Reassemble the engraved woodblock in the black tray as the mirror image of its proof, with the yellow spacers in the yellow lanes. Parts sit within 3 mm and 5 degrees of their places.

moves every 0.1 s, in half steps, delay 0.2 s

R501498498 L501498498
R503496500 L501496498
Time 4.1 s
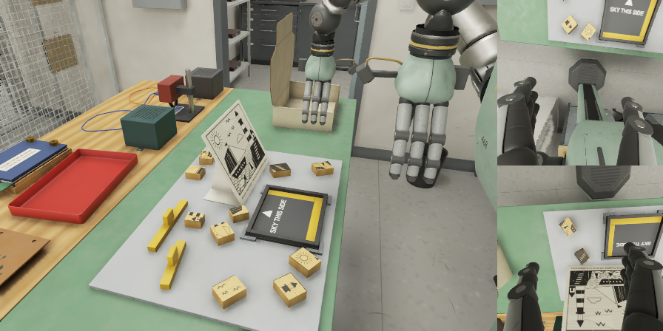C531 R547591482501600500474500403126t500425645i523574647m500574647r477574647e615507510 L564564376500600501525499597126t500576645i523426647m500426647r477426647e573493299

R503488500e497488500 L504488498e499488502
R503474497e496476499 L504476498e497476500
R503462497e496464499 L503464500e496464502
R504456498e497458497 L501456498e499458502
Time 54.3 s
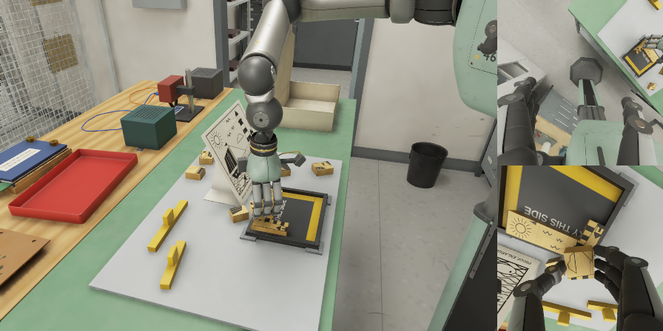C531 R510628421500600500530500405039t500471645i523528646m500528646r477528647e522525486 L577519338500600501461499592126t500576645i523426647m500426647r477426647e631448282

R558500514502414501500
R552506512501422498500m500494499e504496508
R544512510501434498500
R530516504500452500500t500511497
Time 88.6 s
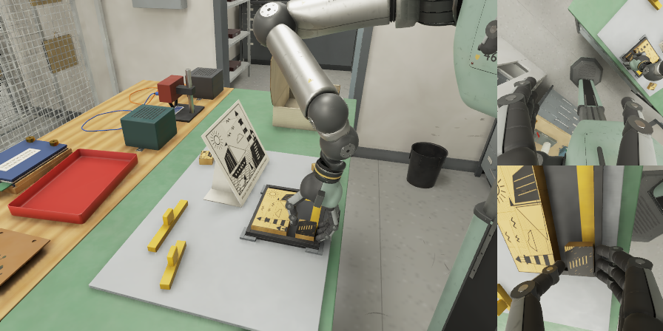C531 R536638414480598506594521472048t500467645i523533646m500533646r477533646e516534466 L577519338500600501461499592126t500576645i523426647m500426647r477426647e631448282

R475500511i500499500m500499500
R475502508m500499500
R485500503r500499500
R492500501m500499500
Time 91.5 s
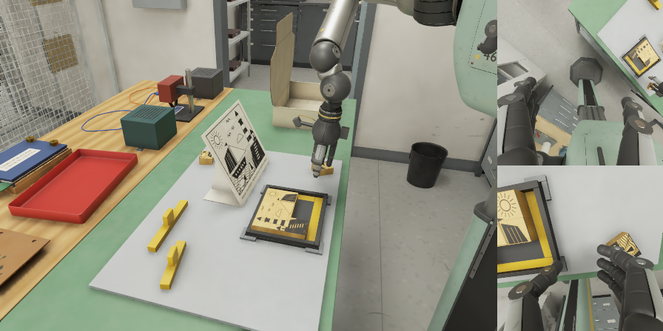C531 R551630471494600501529501596053t500464645i523534647m500534647r477535646e573517528 L577519338500600501461499592126t500576645i523426647m500426647r477426647e631448282

R528506573501438493500e559466504
R520510551501456496500e540484502
R511508527500474497500e520492501
R507504511
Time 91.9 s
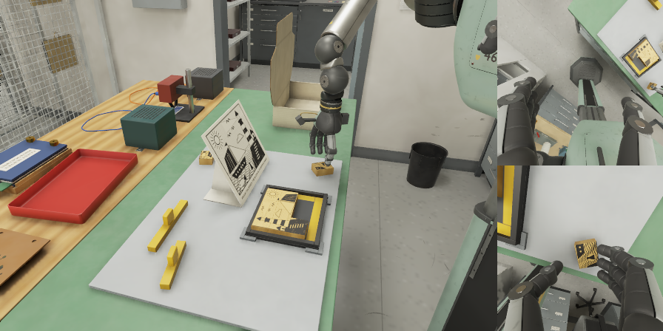C531 R557631486499600500486500599053t500464645i523534647m500534647r477535646e592510532 L577519338500600501461499592126t500576645i523426647m500426647r477426647e631448282

hold
hold
hold
hold
R503514497
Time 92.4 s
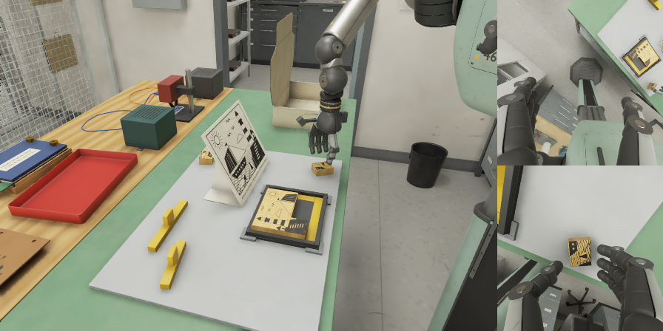C531 R558632490500600500475500597053t500464645i523534647m500534647r477535646e595509532 L577519338500600501461499592126t500576645i523426647m500426647r477426647e631448282

R503532497502500501500
R501536498
R501532498t500502500i500498500m500498499r500498500e457502496
R503522500t500505500i500495500m500494499r500495500e463496495
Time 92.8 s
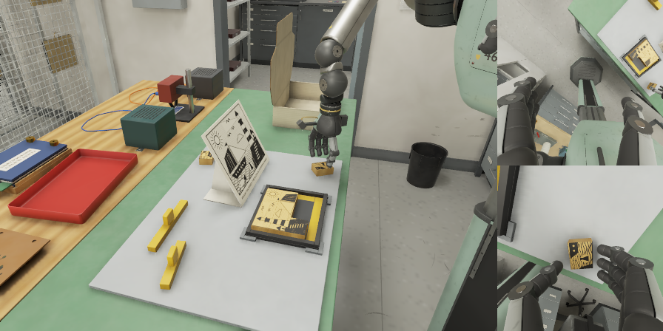C531 R558635490500600500475500597053t500464645i523534647m500534647r477535646e591510532 L577519338500600501461499592126t500576645i523426647m500426647r477426647e631448282

R504514498e477496497
Rt500505500i500495500m500495500r500495500
Rt500505500i500495500m500496500r500495500
Rt500503500i500499500m500499500r500499500
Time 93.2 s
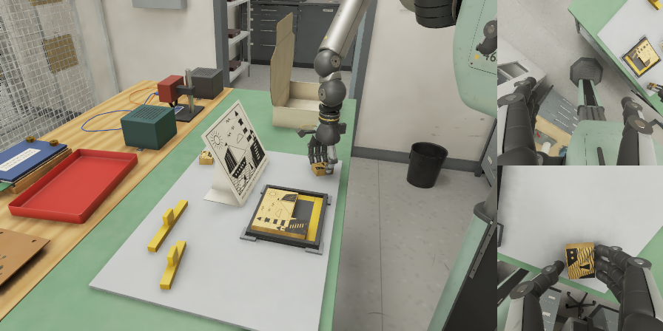C531 R558641490500600500475500597047t500466645i523532647m500531646r477532647e584510531 L577519338500600501461499592126t500576645i523426647m500426647r477426647e631448282

Rt500512497i500494499m500495499r500495499
Rt500521493i500490497m500490497r500491497
Rt500521493i500489497m500489497r500489497
Rt500519494i500488497m500488497
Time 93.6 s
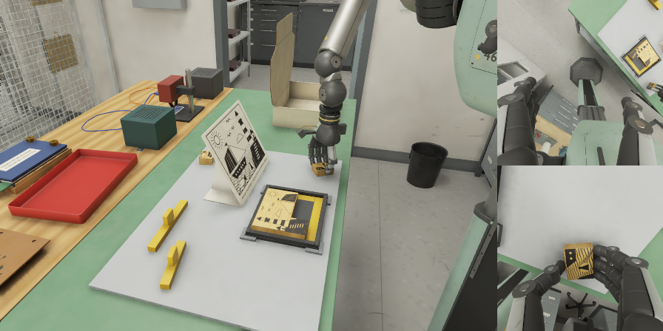C531 R559641490500600500475500597041t500470645i523528647m500528646r477528647e584510531 L577519338500600501461499592126t500576645i523426647m500426647r477426647e631448282

R503498497t500517495i500489498m500489498r500490498
Rt500516495i500490498m500490498r500491498
Rt500516496i500491498
Rt500515496m500491498
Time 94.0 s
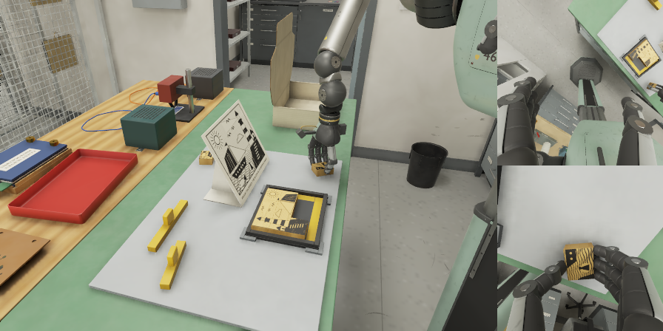C531 R558641490500600500475500597038t500471644i523527646m500527646r477527646e584510531 L577519338500600501461499592126t500576645i523426647m500426647r477426647e631448282

Rt500514496r500492498
R503490500i500492498r500492499
R503472500
R502458494500506500500t500513496
R498448483500516500500m500492498r500493498
R492450465500532500500
